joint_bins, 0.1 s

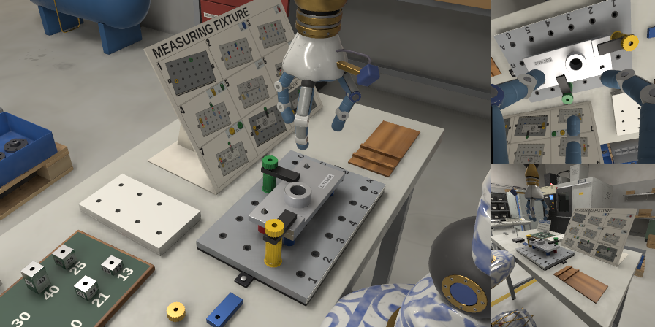R joints 9 -9 -12 115 -2 74 -65, 340 -117 213, -1 1 -100, 72 70 0, 70, tips 0 -43 147, 37 22 146, -37 22 147. Torso joints 472. Base. Camera 85 442 593, 45 -67 -60, -83 -55 -1

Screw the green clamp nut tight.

done
